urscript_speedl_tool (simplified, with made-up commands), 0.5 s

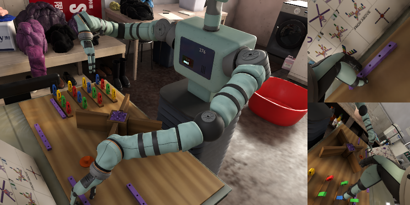R -243 476 972, 0 100 0, 31 0 -95, 81, tips 13 -10 103, 18 89 104, 3 90 105. L -155 676 429, 0 100 0, 77 0 64, 31, tips 12 -17 105, 17 -61 105, 3 -61 105. Base. Camera 703, 5 55 83, 100 -9 0

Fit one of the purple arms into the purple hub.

right: speedl(in_tool([0.000, 0.000, 0.000, 0.00, 0.00, 0.00]), a=5)
right: rq_move(0)
right: set_thumb([0.000, 0.000, 0.000])
right: set_index([0.000, 0.000, 0.000])
right: set_middle([0.000, 0.000, 0.000])
left: speedl(in_tool([-0.001, 0.000, 0.010, 0.00, 0.00, 0.00]), a=5)
left: rq_move(158)
left: set_thumb([0.000, 0.000, 0.000])
left: set_index([0.000, 0.000, 0.000])
left: set_middle([0.000, 0.000, 0.000])
set_base([0.000, 0.000, 0.000])
